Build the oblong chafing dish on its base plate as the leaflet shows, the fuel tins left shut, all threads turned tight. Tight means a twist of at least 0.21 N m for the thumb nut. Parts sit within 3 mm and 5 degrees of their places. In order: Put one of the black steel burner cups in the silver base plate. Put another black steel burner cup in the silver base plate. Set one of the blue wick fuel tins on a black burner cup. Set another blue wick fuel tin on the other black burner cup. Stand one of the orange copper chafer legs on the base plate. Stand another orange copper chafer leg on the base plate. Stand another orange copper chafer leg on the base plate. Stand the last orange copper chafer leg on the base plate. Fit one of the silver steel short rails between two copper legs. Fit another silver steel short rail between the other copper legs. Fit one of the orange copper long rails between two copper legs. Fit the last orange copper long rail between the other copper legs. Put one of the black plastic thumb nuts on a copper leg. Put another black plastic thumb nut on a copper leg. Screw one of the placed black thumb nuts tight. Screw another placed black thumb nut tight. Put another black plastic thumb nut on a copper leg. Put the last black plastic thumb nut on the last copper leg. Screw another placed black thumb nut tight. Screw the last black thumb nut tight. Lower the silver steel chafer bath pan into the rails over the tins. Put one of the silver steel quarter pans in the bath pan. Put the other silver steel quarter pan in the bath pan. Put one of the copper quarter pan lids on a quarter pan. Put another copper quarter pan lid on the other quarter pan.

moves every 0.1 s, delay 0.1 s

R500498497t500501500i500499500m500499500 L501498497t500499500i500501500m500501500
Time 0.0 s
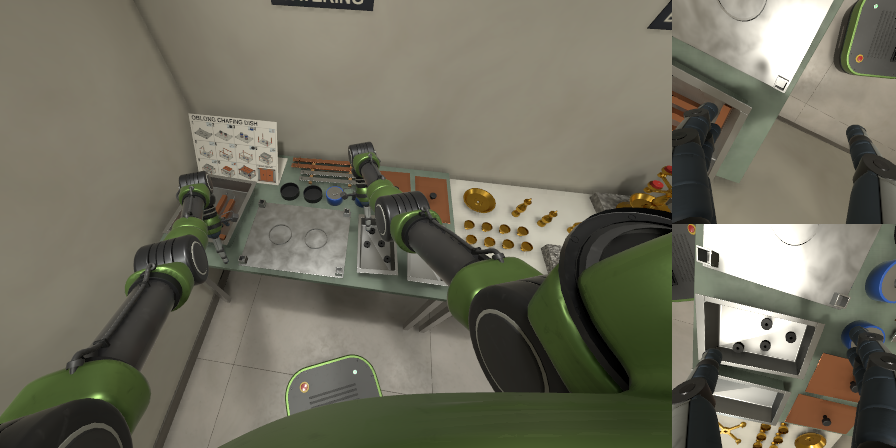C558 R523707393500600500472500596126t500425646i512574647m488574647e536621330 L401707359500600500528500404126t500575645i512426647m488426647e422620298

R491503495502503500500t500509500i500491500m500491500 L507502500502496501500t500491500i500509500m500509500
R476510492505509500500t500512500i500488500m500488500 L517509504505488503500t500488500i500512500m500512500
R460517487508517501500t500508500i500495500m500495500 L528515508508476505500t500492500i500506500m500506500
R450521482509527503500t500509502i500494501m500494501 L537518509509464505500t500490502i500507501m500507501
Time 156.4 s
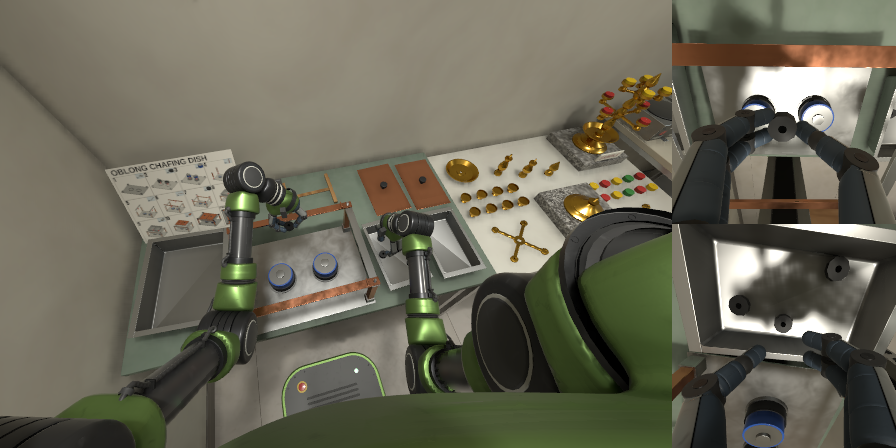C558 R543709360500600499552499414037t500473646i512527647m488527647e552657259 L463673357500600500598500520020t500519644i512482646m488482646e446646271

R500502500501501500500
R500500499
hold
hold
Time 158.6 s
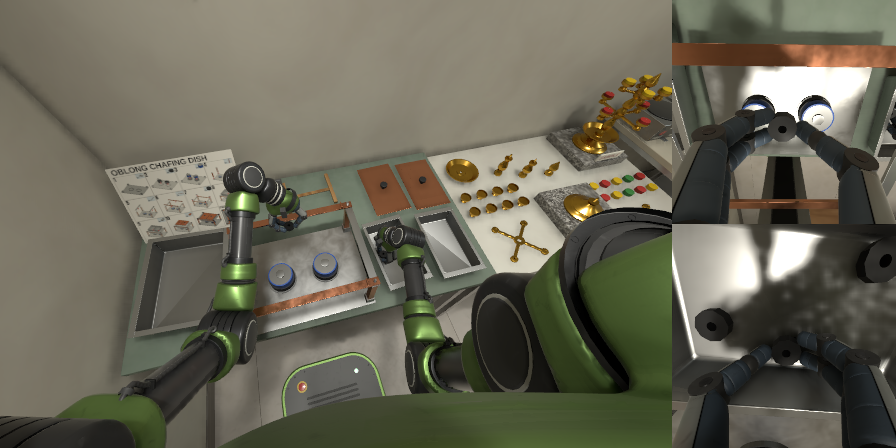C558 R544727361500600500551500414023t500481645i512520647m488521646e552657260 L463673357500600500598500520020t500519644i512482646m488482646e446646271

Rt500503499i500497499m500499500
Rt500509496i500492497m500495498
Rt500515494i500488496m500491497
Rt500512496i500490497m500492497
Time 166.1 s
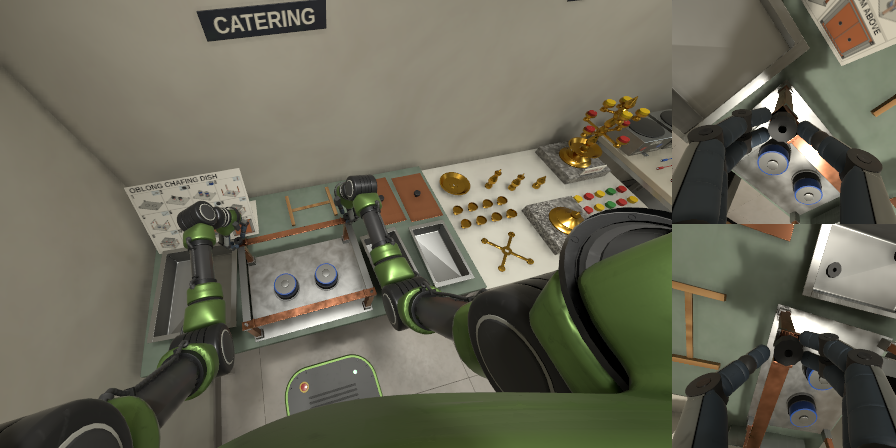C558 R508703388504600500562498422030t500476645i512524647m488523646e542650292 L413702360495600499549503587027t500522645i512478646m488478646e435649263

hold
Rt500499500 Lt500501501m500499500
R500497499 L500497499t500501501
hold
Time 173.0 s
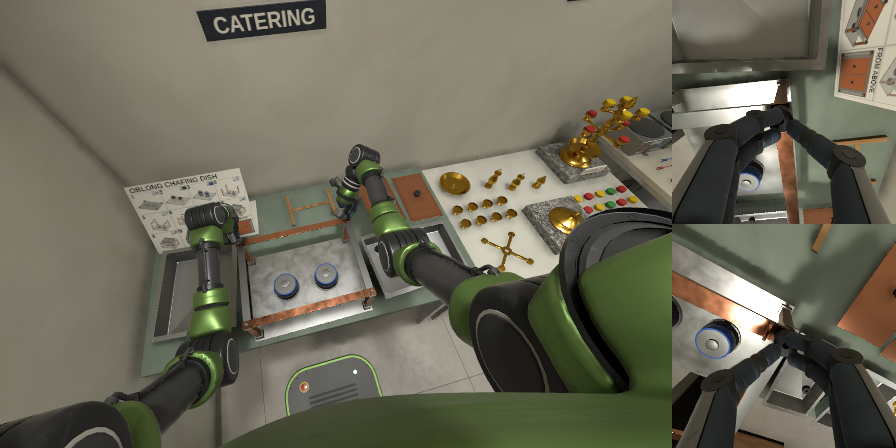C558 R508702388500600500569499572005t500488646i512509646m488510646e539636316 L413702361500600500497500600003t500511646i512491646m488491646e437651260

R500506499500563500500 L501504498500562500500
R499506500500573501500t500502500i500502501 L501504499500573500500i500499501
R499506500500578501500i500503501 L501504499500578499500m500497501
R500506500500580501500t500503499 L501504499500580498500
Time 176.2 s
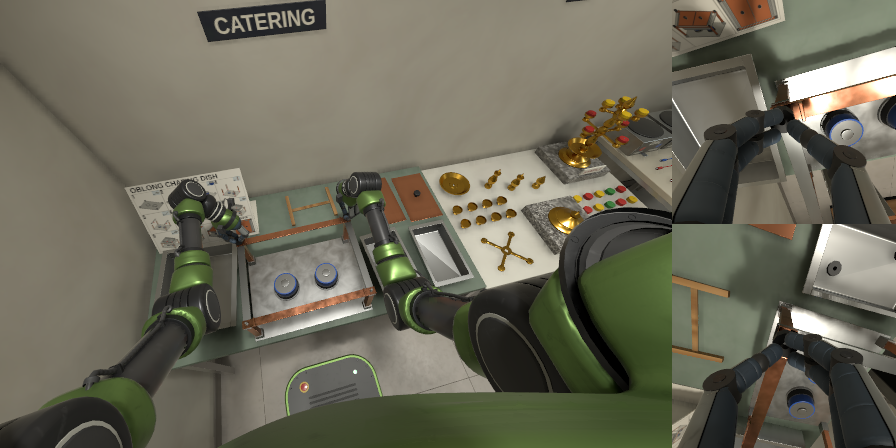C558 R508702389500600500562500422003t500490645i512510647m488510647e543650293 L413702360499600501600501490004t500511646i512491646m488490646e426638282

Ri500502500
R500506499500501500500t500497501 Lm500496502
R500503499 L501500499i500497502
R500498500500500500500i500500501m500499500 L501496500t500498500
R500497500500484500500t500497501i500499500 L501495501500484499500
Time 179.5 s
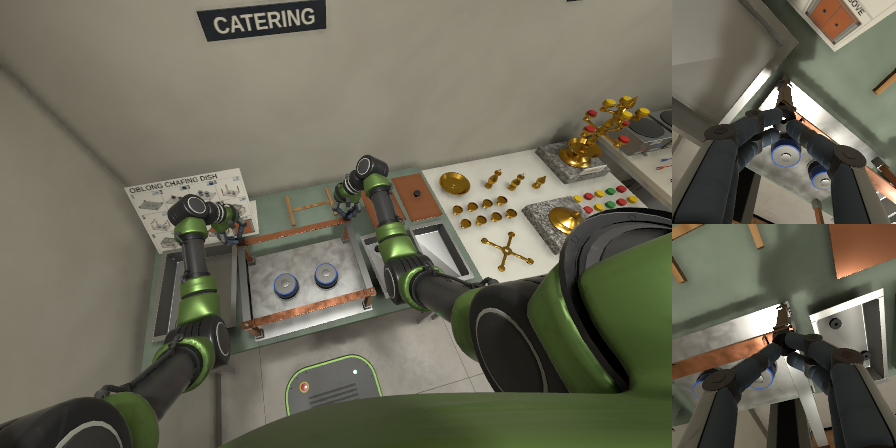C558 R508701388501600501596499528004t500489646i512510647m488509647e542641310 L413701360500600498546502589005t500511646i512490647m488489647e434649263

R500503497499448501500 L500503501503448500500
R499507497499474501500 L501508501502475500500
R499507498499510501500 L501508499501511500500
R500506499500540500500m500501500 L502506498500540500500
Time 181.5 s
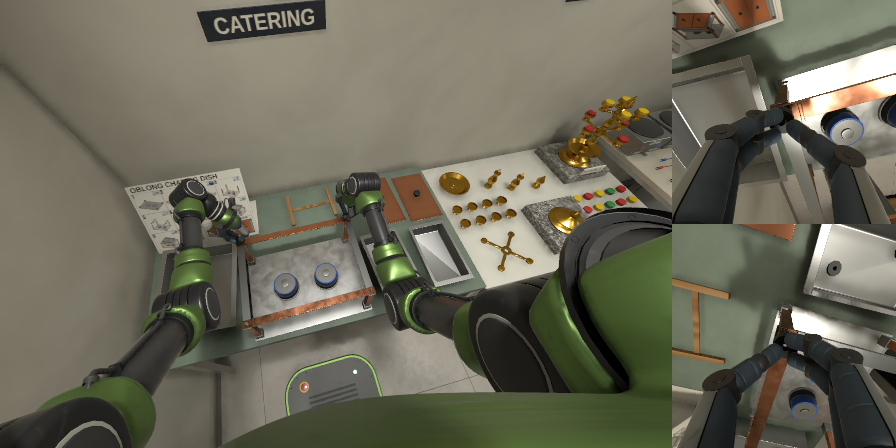C558 R508702390500600500561500421002t500490645i512509646m488510646e543650293 L413702361499600500599501490003t500511645i512490647m488490646e426638282

R499497499500494500500m500502501 L501495499500494499500
R499497498500472500500 L500495500500472499500
R499497498500449500500t500495502 L500496500501449499500t500501500i500499500
R499497497500433501500t500499501i500500499m500499500 L501496499501433500500i500501499m500503499
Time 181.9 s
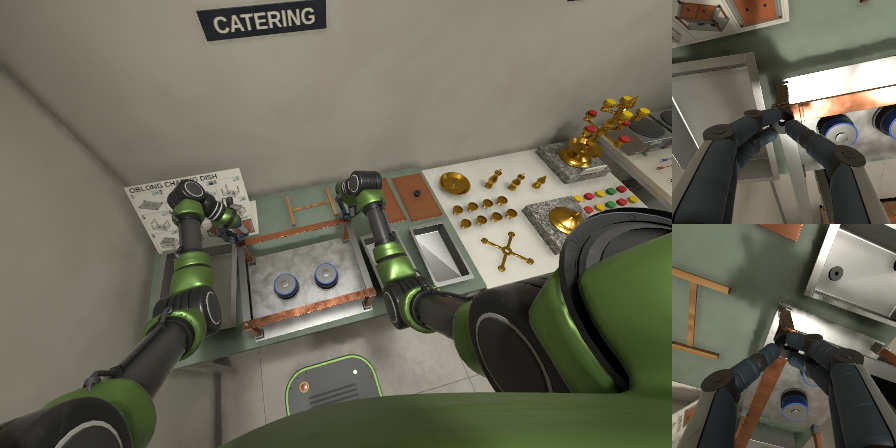C558 R508701388501600499579498438008t500486647i512511647m488511647e544649293 L413701360499600499599501515006t500510645i512488647m488485648e428641276

R499497497500425502500t500502499i500499500 L501497498501425499500i500502499m500504498
R499497498501423502500t500504498 L501497499501423499500
R500498499500422502500 L501499500501422499500
R500499499500423502500 L500499501501423500500m500501500
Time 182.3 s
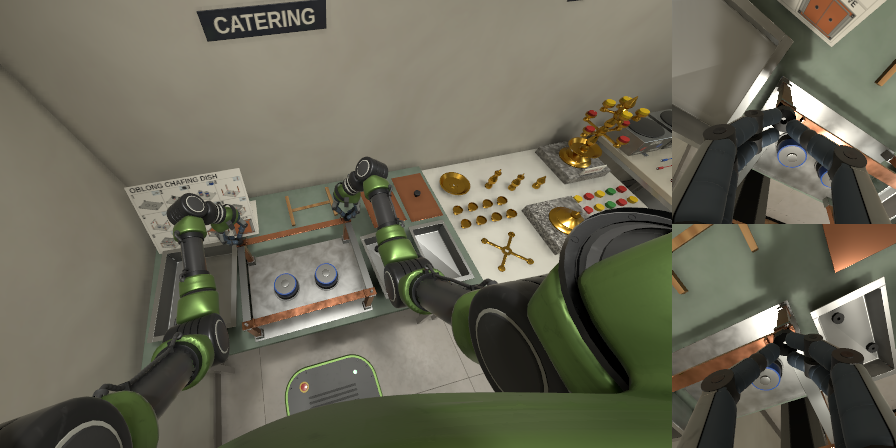C558 R508701388502600500598498518005t500488646i512510647m488510647e542644306 L413701360499600498555502584005t500511645i512489647m488489647e433648265

R500500499499429502500 L500500502502430500500m500501500
R499503498499451501500 L500504502503451500500
R499506497499478501500 L501508501502478500500
R499507498500514500500 L502508499501514500500
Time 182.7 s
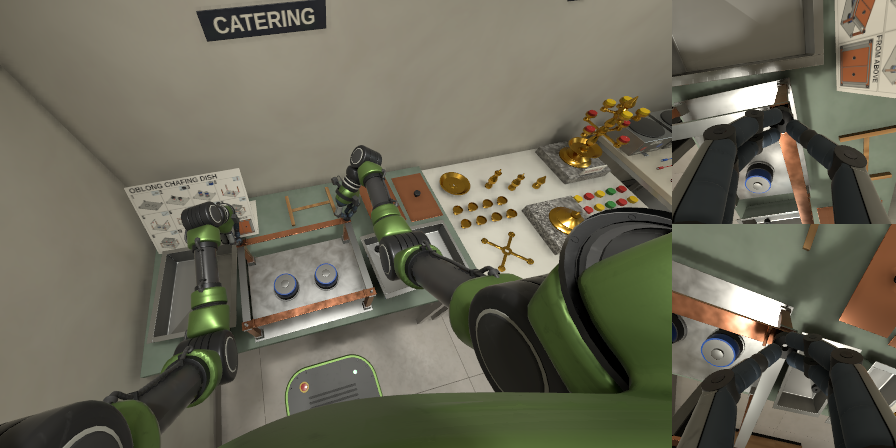C558 R508702388500600500570500571004t500489645i512510647m488509647e540636316 L413702360500600500497500600004t500511645i512490646m488490647e437651259

R500507498500542500500m500501500 L502506498500542500500
R500507499500562500500 L502505498500562500500
R500507500499573500500m500501500 L501505499500573499500
R499506500499577501500m500501500 L501504499500578499500t500499500
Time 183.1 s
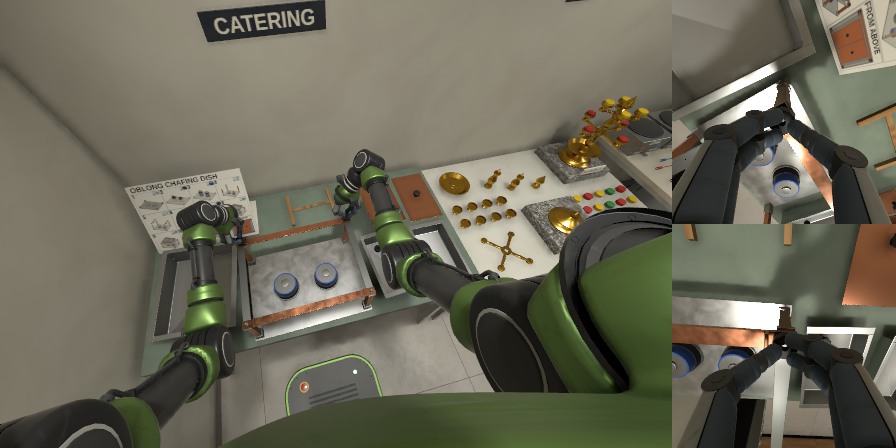C558 R508702389501600500599499514003t500489645i512510647m488510646e542642309 L413702361499600499558502581003t500512645i512491646m488492645e433649265

R500506500500579501500t500499501 L501504499500580498500i500499502m500496502
R500506499500580501500i500501500m500501500 L502504498500580498500
R500506499501577501500 L501503498500577498500t500498500i500498502m500495502
R499501500502558502500 L502499498500558497500
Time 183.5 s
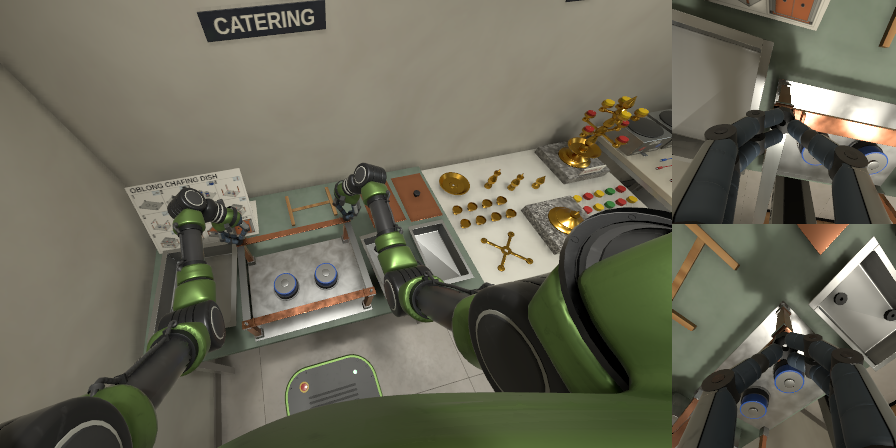C558 R508702390501600499576498435003t500491645i512510646m488510646e543649297 L413702361498600500600502510004t500512646i512491646m488492646e428642277

R498497500502531502500 L502494498499532497500m500495502
R499496499501493501500t500497502 L501494499500493498500m500495502
R499496498500461500500 L501494500500460499500t500498500i500498501m500497501
R500497497501438500500 L501496499500438499500t500499500i500499500m500501500
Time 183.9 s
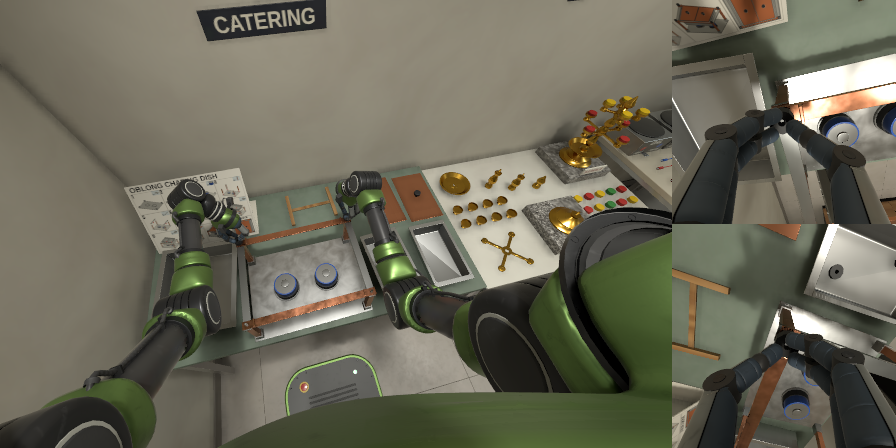C558 R508702388501600499576498435005t500489646i512510646m488510646e544649293 L413701360499600500600501510005t500510645i512489647m488487648e428641277

R500497497501428501500 L501497499500428499500t500501500i500501499m500503499
R499497498501423502500t500501499 L501498499501424499500
R499497499500422502500 L501498500501422500500
R499498499499423502500 L500499501501423500500
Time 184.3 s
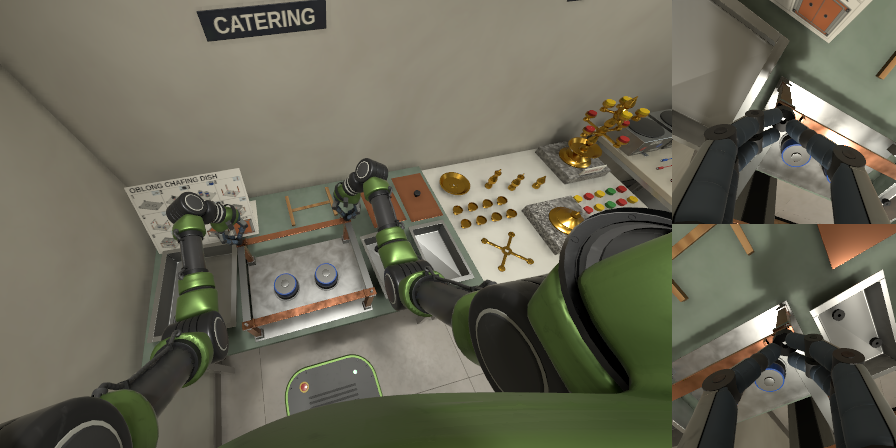C558 R508701388502600500599498511005t500489646i512510646m488510646e543644305 L413701360499600498560502580004t500511645i512490647m488490647e433648266

R500499499499426502500 L500499501502426500500
R500502498499444502500 L500503501503444500500
R499506497499468501500 L501508501
R499507497499503500500 L501508499501503500500
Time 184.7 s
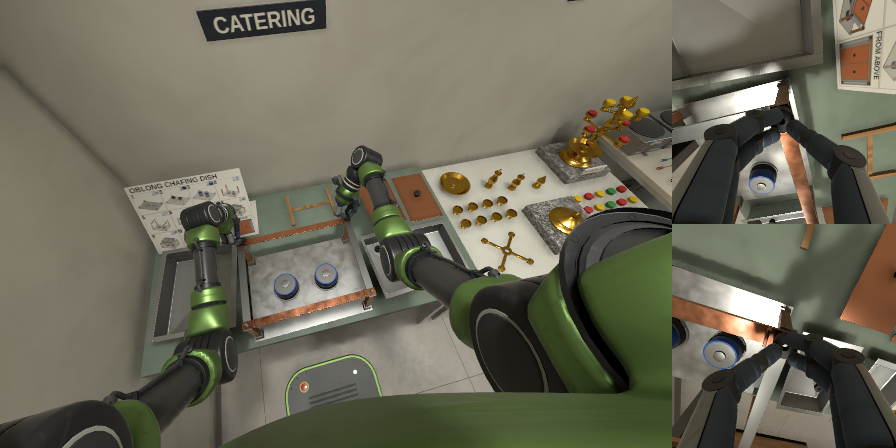C558 R508702388500600500570500571003t500490645i512510646m488510646e540636315 L413702360500600500496500600004t500511645i512490646m488490646e437651259

R500506498500534500500i500499500 L502506498500535500500
R500506499500558500500m500499500 L502505498500558500500
R500506500500570500500t500498501 L502505499500570499500i500499501m500498501
R500506500499576500500m500499501 L502504499500576499500i500498501
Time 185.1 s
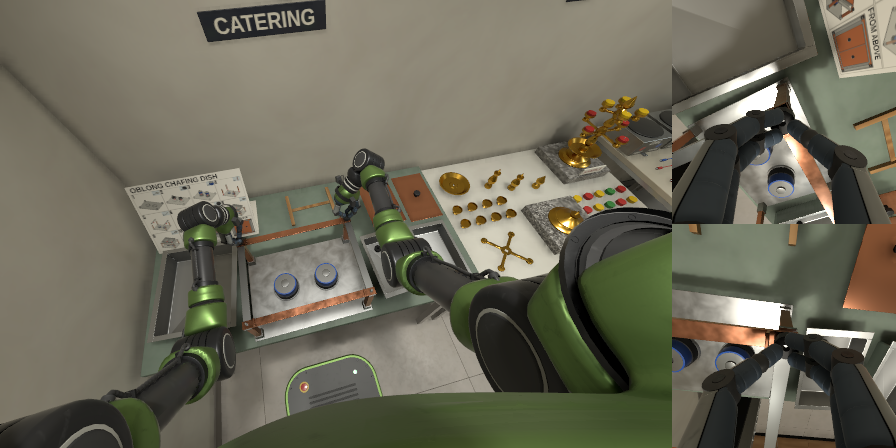C558 R508702389501600501595499531003t500490645i512509646m488510646e542642310 L413702361499600499543501590003t500512646i512491646m488492646e434649264

R500506500500579501500 L502504499500579499500t500499500m500497502
R500506500500580501500i500501501 L502504499500580498500i500498502m500496502
R500506499501580501500t500497502 L501504498500580498500
R499505500501564501500 L501504498500565497500t500498500i500497502m500496502
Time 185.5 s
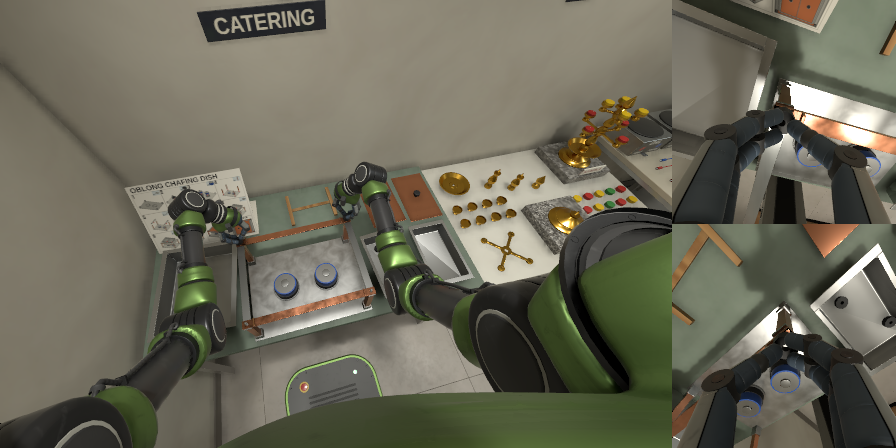C558 R508702390501600499585498447002t500490645i512509646m488510647e543648297 L413702361498600500597502525003t500512646i512491646m488492646e428642277

R499505500502541502500 L502504498499542497500m500495502
hold
hold
Rm500501500 Lm500495502
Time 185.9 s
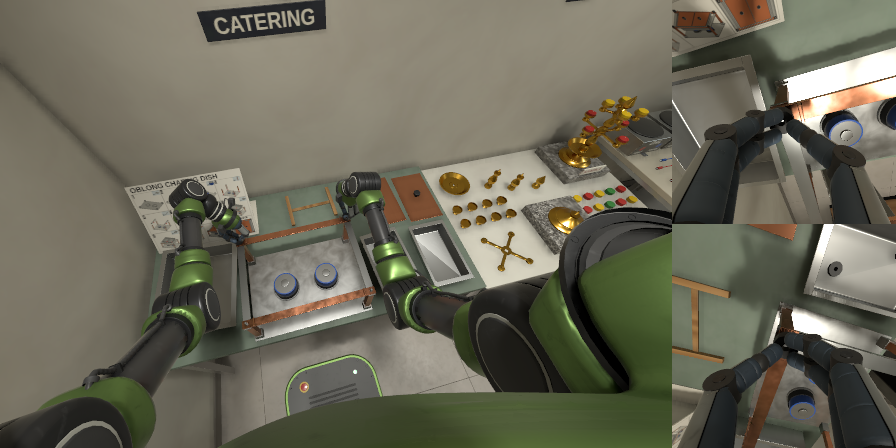C558 R508702390500600500562500421002t500490645i512509647m488509647e543650293 L413702361499600500600501490003t500511646i512491646m488491646e426638282

Rt500496501i500502500 Li500497502
Lt500499499m500494502
Ri500502501 L501503499
R499500499t500496502i500502501 L501499499m500494503
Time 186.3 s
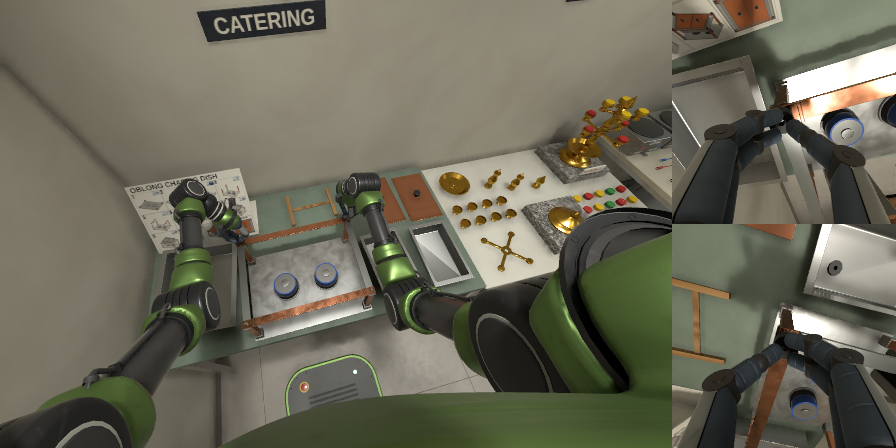C558 R508702390500600500561500421003t500490645i512509646m488510646e543650293 L413702361499600500599501490003t500511645i512490646m488491646e426638282

R498497498500495500500m500501501 L500495499500495499500i500497502
R498496498500474500500i500503501 L500495500500474499500
R498497498500451500500t500496502i500502501 L500496500501451500500t500501500
R499497497500434500500t500498501i500499500m500499500 L500496499501434500500i500501499m500499500
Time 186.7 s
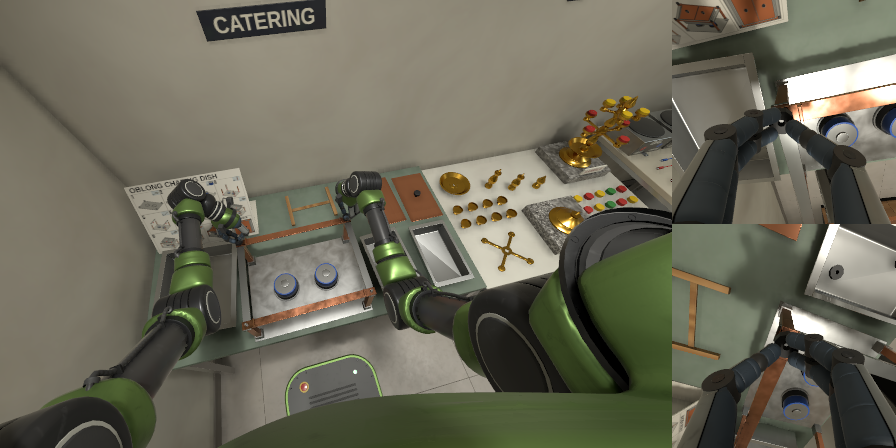C558 R508702388501600499578499437007t500487647i512511647m488511647e543649293 L413701360499600500599501513006t500510645i512488648m488486649e428641277

R500497497500427501500t500502499 L501497498501427499500i500502499m500502499
R500497498500424502500 L501497499501424499500m500504498
R500498499500423502500 L501499500501423499500i500501499
R499499499500423502500 L500499501501424499500
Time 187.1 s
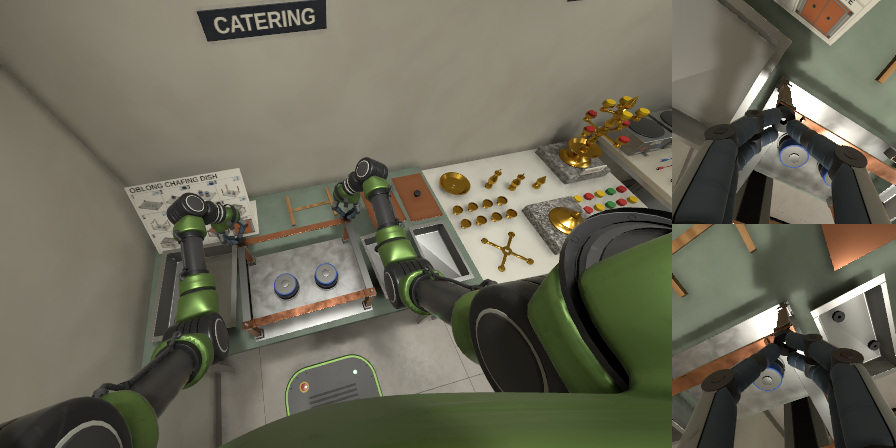C558 R508701388502600500597498525005t500488646i512510647m488510647e542644306 L413701360499600498548502588005t500511645i512490647m488489647e433648265

R499499498500428502500 L500500502502429500500
R499503498499449502500 L500504501502449500500
R499506497499475501500 L501508500502475500500
R500507498499511500500 L502508499501511500500
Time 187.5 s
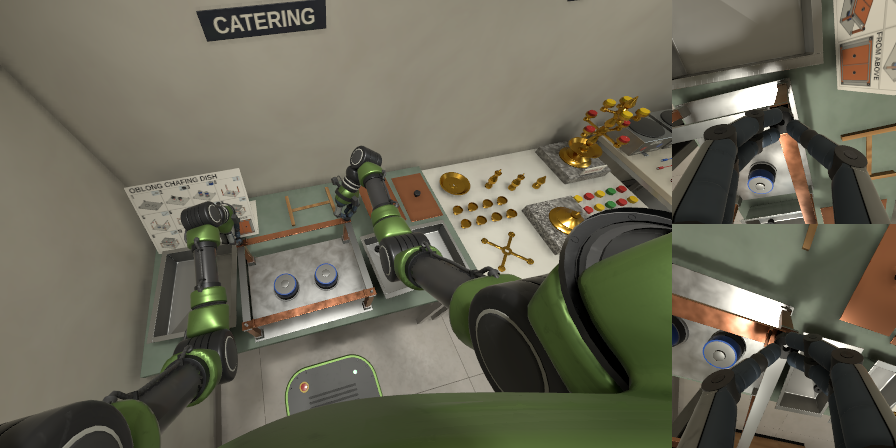C558 R508702388500600500571500570004t500488646i512510647m488509646e540636315 L413702361500600500498500600004t500511645i512490646m488490646e437651260

R500506499500541500500m500501500 L502506498500541500500
R500506499500563500500t500501499 L502506498500562500500
R500506500500573500500t500502499 L502505499500573499500
R499506500499577501500i500502501 L502505500501578499500
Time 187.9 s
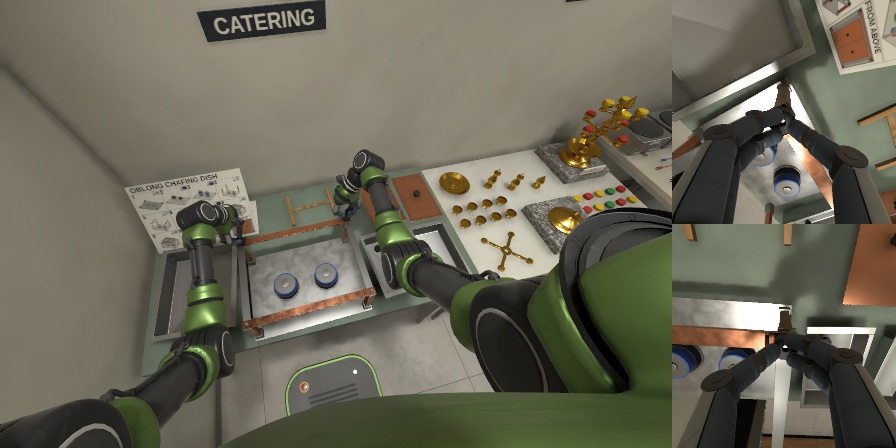C558 R508702389501600501597498524004t500488646i512509646m488509646e542642309 L413702361499600499550502587004t500512645i512491646m488492645e433649265

R499505499500579501500m500502501 L502505499501579498500i500499502
R499505499500579502500t500503499 L502505498500580498500t500498500m500497502
R499505499501577502500 L502504498500577498500m500496502
R499501500502557502500i500503501 L502499498499558497500t500497500i500498502
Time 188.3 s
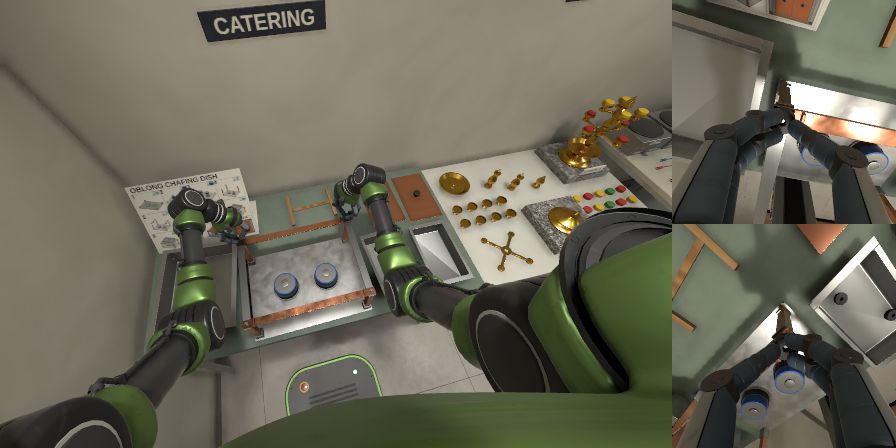C558 R508702390502600499575498434004t500488646i512509646m488510646e543649297 L413702361497600500600503509004t500512646i512491646m488492646e427641277

R498496500502531502500i500503502m500502502 L502495498499531497500m500495502
R498496499501493501500 L501494499500493498500
R498496497500461501500 L501494500500461499500
R499497496500439501500t500499501m500500501 L500495499500439499500m500501500
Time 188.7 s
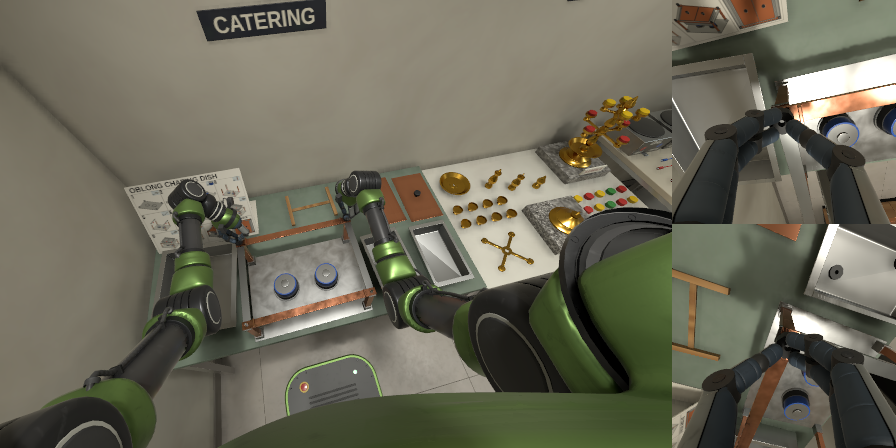C558 R508702388502600499581498441004t500490645i512511647m488511648e543649293 L413701360499600500598501518004t500510646i512489648m488488648e428641277

R500497497501428502500 L501497498501428499500t500501500i500501499m500502499
R500497498501424502500m500499499 L501498499501424499500
R500498499501423502500i500499499 L501499500501423499500
R499498499500423502500i500498499 L500499501501424499500
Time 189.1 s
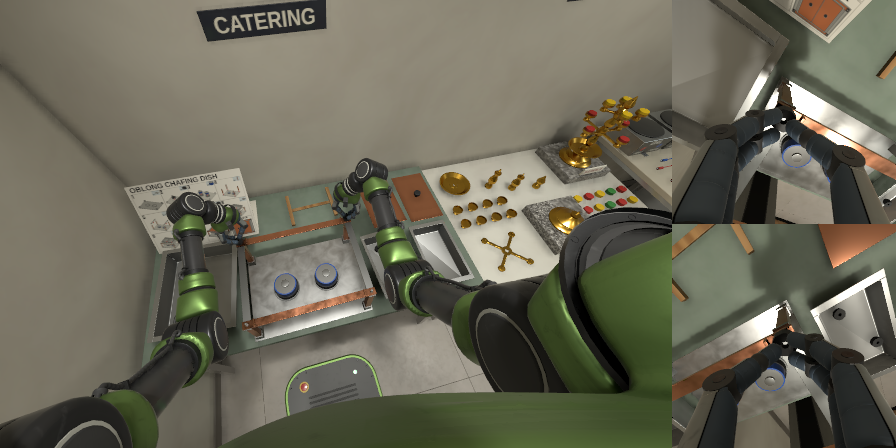C558 R508701388502600500599498511005t500489646i512512648m488510647e543644305 L413701360499600498561502579004t500511646i512490647m488489647e432648266

R499499499499426502500 L500499501502426500500
R499502498499444501500 L500503501502444500500
R499506497 L501508501502469500500
R500507498499504500500 L501508500501504500500
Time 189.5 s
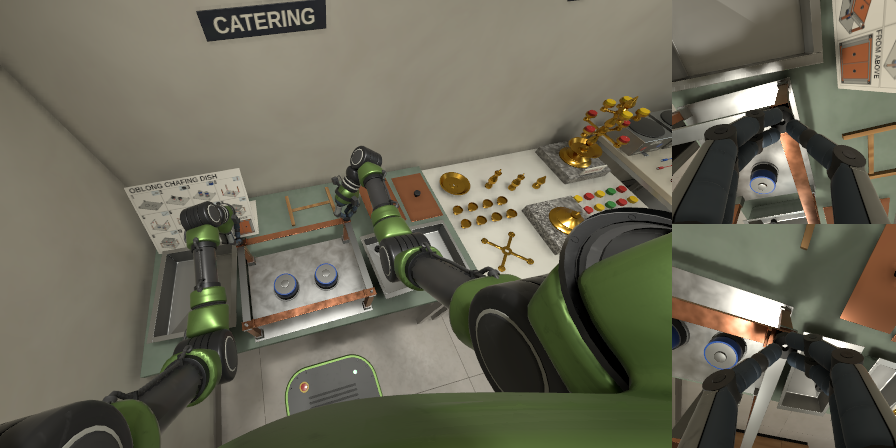C558 R508702388500600500571500571003t500490645i512510647m488510647e540637315 L413702361500600500498500600004t500511646i512490646m488490646e437651260

R500506499500536500500t500499500 L502506498500536500500
R501506499500560500500 L503505498500559500500
R500506500500572500500t500498500 L502505499500572500500
R500506500500577501500 L502505499501577499500m500498501
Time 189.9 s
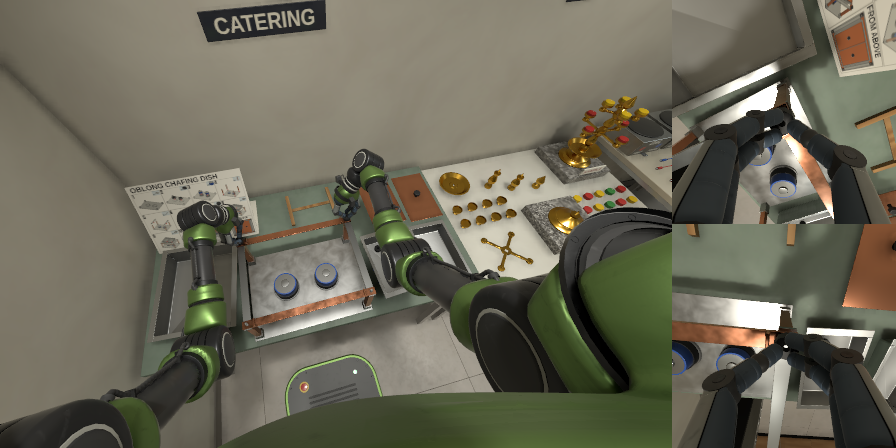C558 R508702389501600501598498518003t500490645i512509646m488510646e542642309 L413702361498600499555502583003t500512646i512491646m488491646e434649265

R500506500500579501500t500498501 L502505499501579498500
R500506499500579501500 L502505498500579498500m500498502
R500505499501578501500 L501504498500579498500i500498502m500497502
R499505500501562502500t500498502i500501501 L501504498499562497500
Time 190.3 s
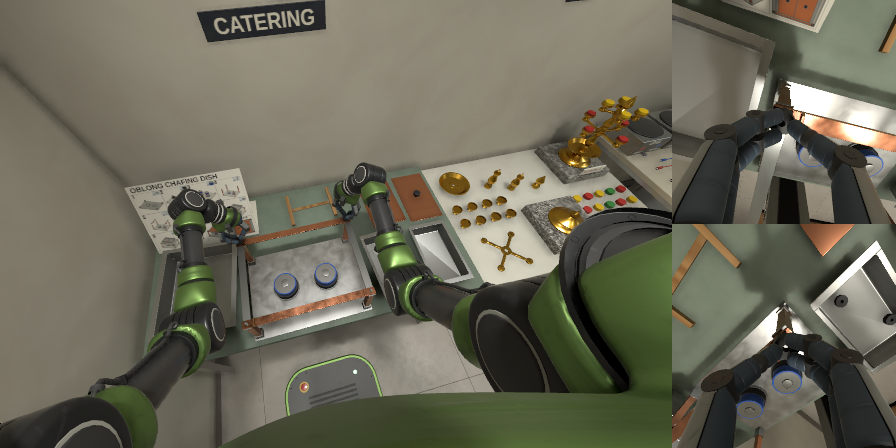C558 R508702390502600499584498445003t500490644i512509646m488510646e543649297 L413702361498600500597502523003t500512646i512491646m488492646e428642277

R498505500502538502500t500497502 L502504498499539497500
Ri500502501 Lt500498499m500496502
Li500497501
Rt500496502 Lm500495502
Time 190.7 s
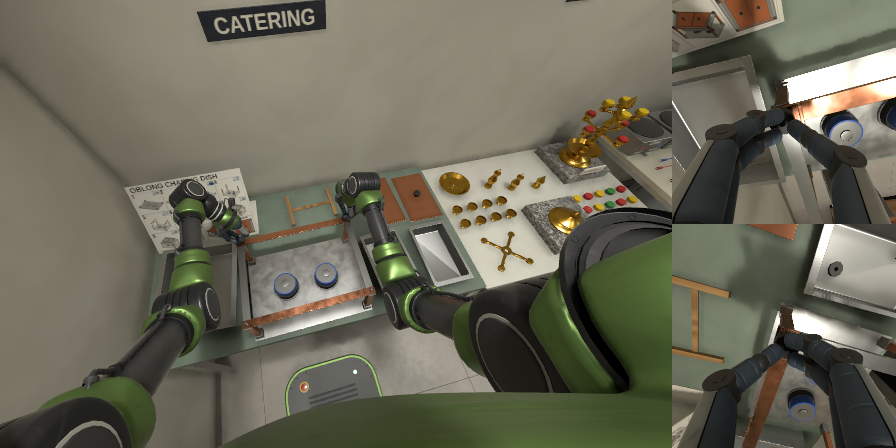C558 R508702390500600500562500422002t500490645i512509646m488510646e543650293 L413702361499600500600501490003t500512646i512491646m488492646e426638282

Rm500500501 Li500496502
Ri500503501 Lt500498500
R499504499 L501503499m500495503
R499500498t500495502 L501498498
R499497498500494500500 L501495499500494499500
R499497498500473500500 L500495499500472499500
